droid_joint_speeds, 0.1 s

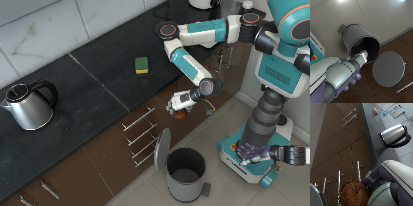R joints 93 46 -96 128 50 -115 106, 462 -212 882, -10 -27 -96, 82 -56 7, 43, tips 15 15 122, 21 75 123, 4 72 123, -12 67 120, -28 69 108. L joints -3 51 -29 128 72 -44 135, 341 52 760, 25 -97 3, -1 3 100, 0, tips 64 -96 80, 23 -88 109, 5 -93 116, -14 -87 111, -33 -77 96. Torso joints 319. Camera 922 263 1760, -37 -52 -77, -75 66 -8

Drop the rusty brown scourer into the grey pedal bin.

[0.00, -0.62, -0.58, -0.18, 0.17, 0.01, 0.93, 0.69, 0.000, 0.000, 0.000, 0.000, 0.000, 0.000, 0.000, 0.000, 0.000, 0.000, 0.000, 0.000, 0.000, 0.000, 0.000, 0.00, 0.02, 0.02, 0.04, -0.01, -0.01, 0.04, 1.00, 0.000, 0.000, 0.000, 0.000, 0.000, 0.000, 0.000, 0.000, 0.000, 0.000, 0.000, 0.000, 0.000, 0.000, 0.000, -0.013]
